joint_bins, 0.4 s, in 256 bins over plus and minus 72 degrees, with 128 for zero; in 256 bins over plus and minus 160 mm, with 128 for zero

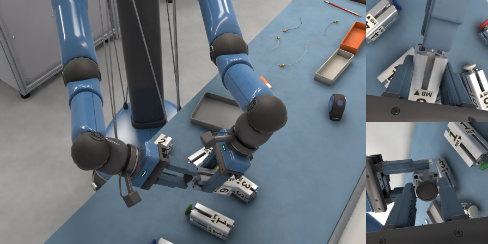R joints -6 64 43 58 -91 -166, 744 44 155, 5 86 -51, 8 -51 -86, 35. L joints -1 71 40 32 -108 102, 745 92 134, 0 -50 -87, -100 0 0, 40. Torso joints 487. Camera 1245 -43 870, -68 11 -73, 16 99 0

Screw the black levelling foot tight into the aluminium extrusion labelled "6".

128 128 128 128 128 128 71 128 128 128 128 128 128 81 128
